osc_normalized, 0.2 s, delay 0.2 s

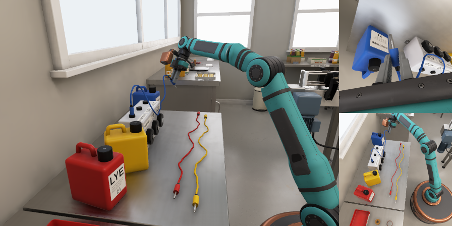R 894 -270 222, 17 44 -88, -93 37 0, 16. Camera 180 866 497, 52 -79 -34, -84 -54 -2

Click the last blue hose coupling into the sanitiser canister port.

[0.106, 0.041, 0.069, 0.166, -0.094, -0.115, 1.00]
